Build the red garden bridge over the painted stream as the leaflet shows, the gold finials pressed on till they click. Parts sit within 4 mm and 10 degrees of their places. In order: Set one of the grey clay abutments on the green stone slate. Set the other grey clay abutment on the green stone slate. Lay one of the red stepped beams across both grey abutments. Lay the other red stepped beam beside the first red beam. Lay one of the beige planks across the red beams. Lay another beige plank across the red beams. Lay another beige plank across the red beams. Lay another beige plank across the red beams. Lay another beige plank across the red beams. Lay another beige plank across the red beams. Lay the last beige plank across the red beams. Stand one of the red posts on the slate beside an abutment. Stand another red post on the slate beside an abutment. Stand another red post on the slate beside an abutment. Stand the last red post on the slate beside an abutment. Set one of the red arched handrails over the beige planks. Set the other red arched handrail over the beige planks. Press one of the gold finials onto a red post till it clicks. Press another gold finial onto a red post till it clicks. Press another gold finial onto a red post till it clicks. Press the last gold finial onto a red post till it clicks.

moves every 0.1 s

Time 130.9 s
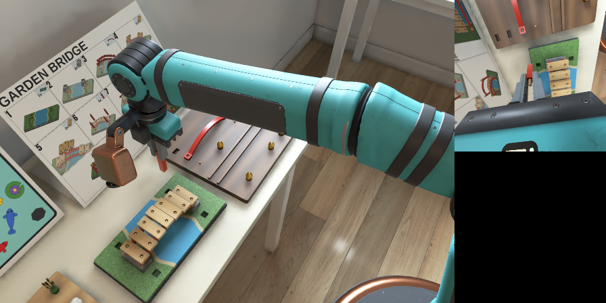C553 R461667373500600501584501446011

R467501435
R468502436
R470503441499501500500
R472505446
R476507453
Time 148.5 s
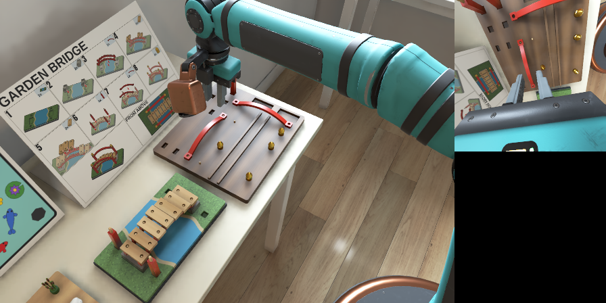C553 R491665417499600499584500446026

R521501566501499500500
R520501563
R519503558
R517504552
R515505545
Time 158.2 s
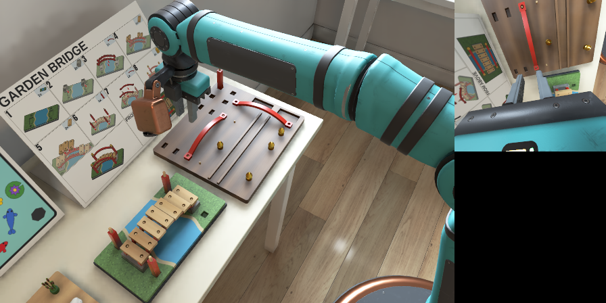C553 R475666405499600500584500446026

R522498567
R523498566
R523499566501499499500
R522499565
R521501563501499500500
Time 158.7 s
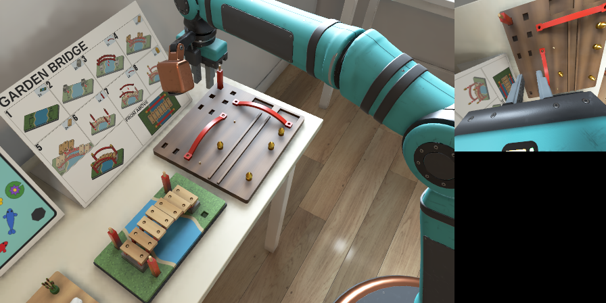C553 R484666433500600499585500447026

R520502559501499500500
R519503553
R516504547
R513506539
R511509531
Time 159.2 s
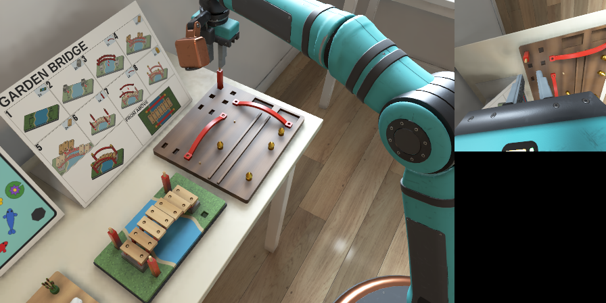C553 R490668454499600500585500448026

R508510521
R505510512
R503508505
R501505500500499500500
hold
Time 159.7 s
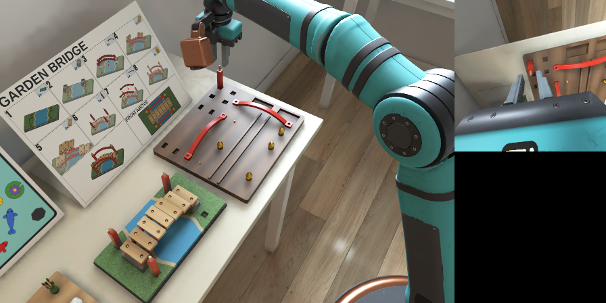C553 R492672458500600500586500448026

hold
R500499499
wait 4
R501498498
hold
hold
R501501498
R501505498500501500500
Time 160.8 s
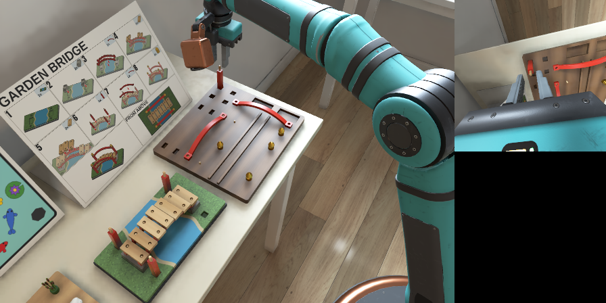C553 R492672458500600500586500449026

R501511498
R501515498
R501518498
R501517499
R501514499
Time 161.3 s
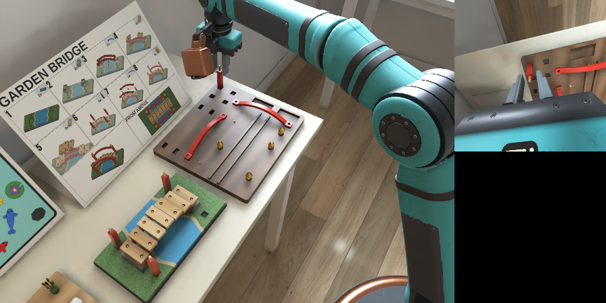C553 R492679458500600499585500448026

R501510499
hold
hold
hold
R500499499500500500474
hold
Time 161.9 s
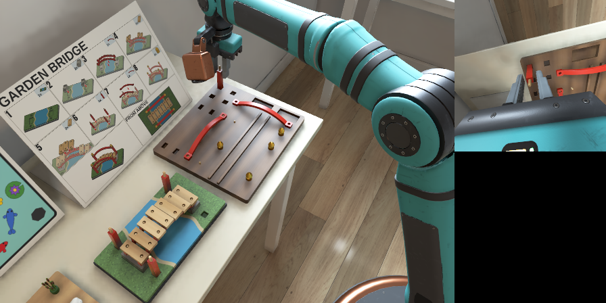C553 R492681458500600500585500448026

hold
hold
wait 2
R501491498
R501482498
R500464493
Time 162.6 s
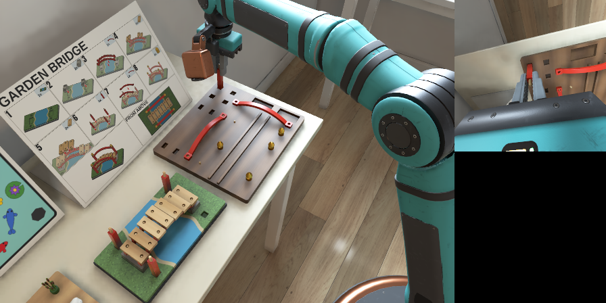C553 R492679458500600499585500448011

R500452486501501500500
R498453468
R497463450
R496480435500501500500
R495490427
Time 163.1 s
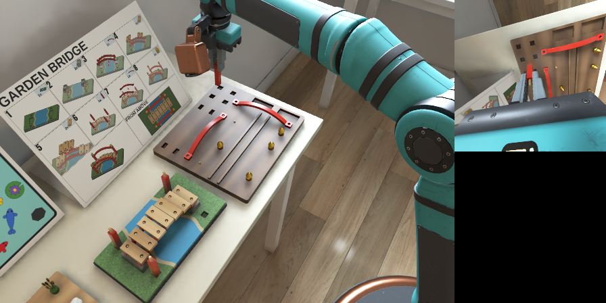C553 R491664441500600501585500447011

R495496425
R495498424499501500500
R495498424
R495498424
R495498423499501501500
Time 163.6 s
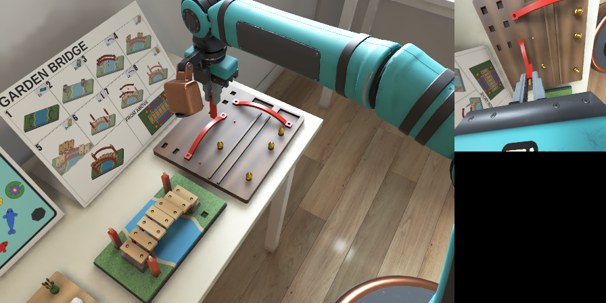C553 R489664411500600500584500446011

R495498423
R495499423499501500500
R495499424499501500500
R495499424
R495498425
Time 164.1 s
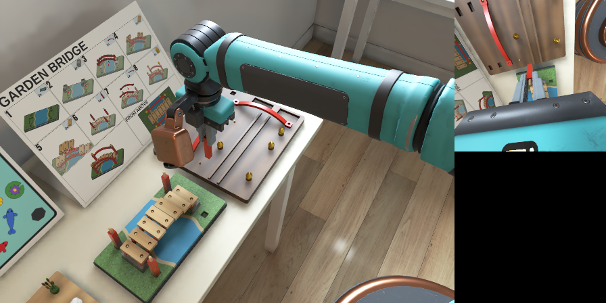C553 R487664380500600500583500444011

R496499429499501500500
R496502435
R497510445
R497518456
R498524471
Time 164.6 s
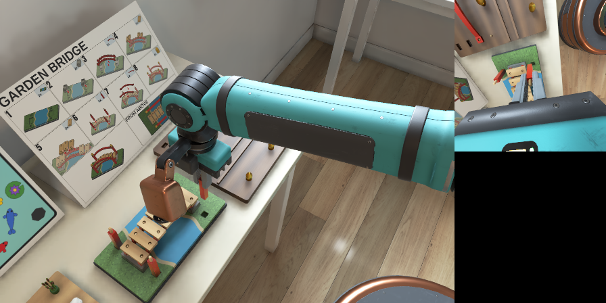C553 R486668356500600500583500444011

R499525484
R500521493
R501514498500501501500
R501509499
R501505500
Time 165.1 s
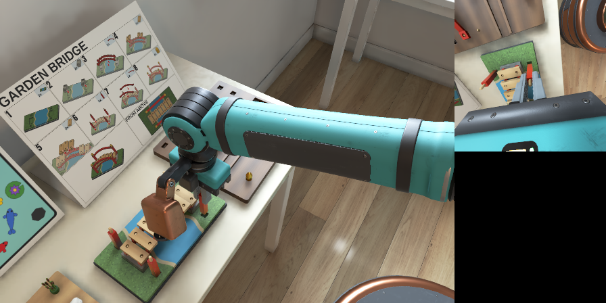C553 R486675353500600499582500443011

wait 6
R501499500
hold
hold
R501501500500499500500
R501503500
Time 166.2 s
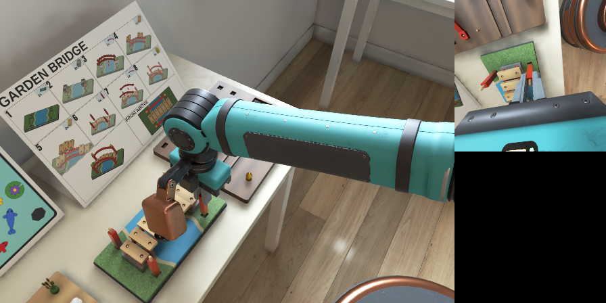C553 R486676354499600499582500443011

R501506500
R501507500
R501507500
R501507499
R500506499
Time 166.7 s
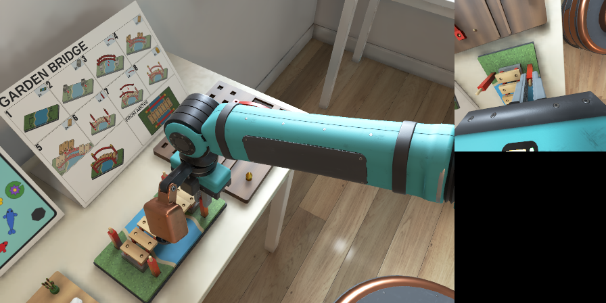C553 R486679354499600499583500444011

R501505499
R501503500
R501501500
hold
hold
R501500500500499500510
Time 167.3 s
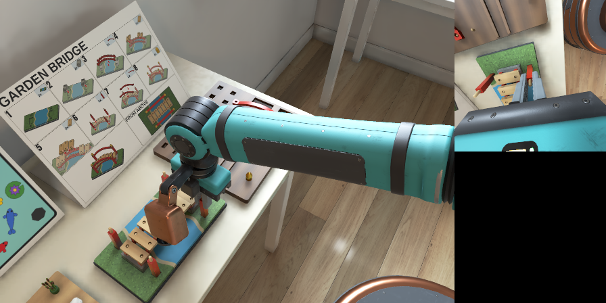C553 R486681354500600499583500444011

R501500500501499500509
hold
hold
R500494499
R500487499
